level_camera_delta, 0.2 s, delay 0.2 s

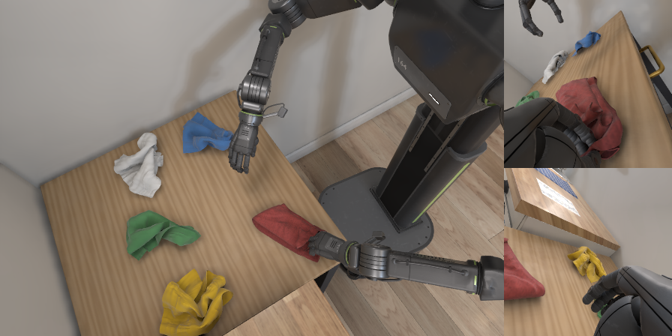R -82 834 483, -6 98 -17, -35 -18 -92, 49, tips 12 8 105, 18 70 106, 3 70 105, -11 71 102, -23 73 92. L 114 969 277, -15 98 10, 82 18 -55, 2, tips 14 -36 101, 18 -50 104, 3 -51 104, -10 -49 102, -24 -51 92. Base. Camera 1802, -8 87 48, 100 9 0

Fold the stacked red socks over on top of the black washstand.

R500500500500500500501t500501500i500500500m500500500r500500500l500500500 L502501499500500500498t501490496i499508497m500505499r500503500l501503500 B500500500
